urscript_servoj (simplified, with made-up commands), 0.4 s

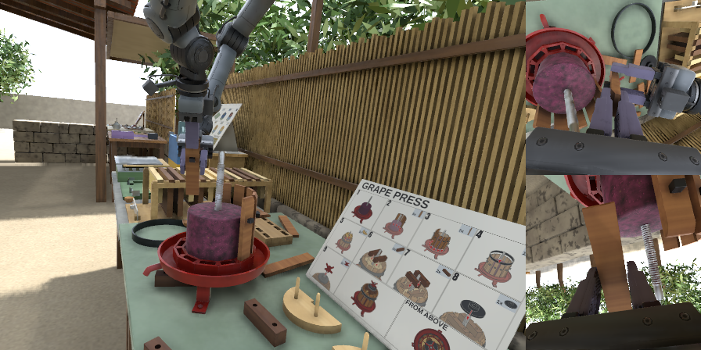R joints 39 41 -111 78 2 28 30, 291 -86 261, -1 87 -49, -100 0 1, 38. L joints 42 23 -91 98 -47 -32 -39, 291 -50 332, -1 -41 -91, 1 -91 41, 11. Torso joints 786. Base. Camera 228 695 396, -15 -97 -18, -99 14 9
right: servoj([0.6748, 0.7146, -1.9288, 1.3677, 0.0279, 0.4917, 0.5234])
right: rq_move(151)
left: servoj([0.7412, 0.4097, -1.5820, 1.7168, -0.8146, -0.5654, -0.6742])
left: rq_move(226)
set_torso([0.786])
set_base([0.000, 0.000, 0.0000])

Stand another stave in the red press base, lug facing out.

right: servoj([0.6778, 0.7247, -1.9288, 1.3753, 0.0264, 0.4949, 0.5219])
right: rq_move(112)
left: servoj([0.7409, 0.4094, -1.5815, 1.7167, -0.8135, -0.5650, -0.6744])
left: rq_move(255)
